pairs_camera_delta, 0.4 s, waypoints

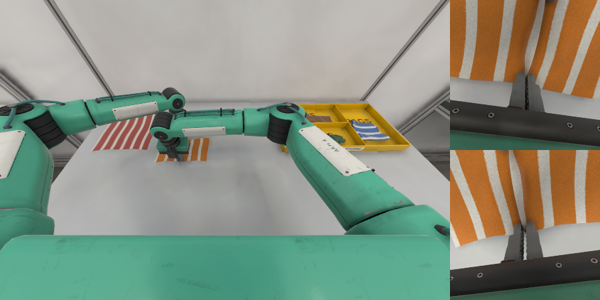R -196 37 654, 0 54 84, 100 0 1, 5. L -196 -50 723, 0 68 73, -100 2 -1, 2. Base. Head 0 52. Camera 1354, 0 -61 -79

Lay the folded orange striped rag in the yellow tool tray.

R: position x=+1 y=-16 z=-20 rotation rx=-0.1 ry=+0.4 rz=+0.4 grip=+1 | L: position x=+0 y=-16 z=-20 rotation rx=-0.1 ry=+0.3 rz=+0.4 grip=-2 | base forward=+0 left=+0 turn_left=+0.0 | head pan=+0.1 tilt=+0.0
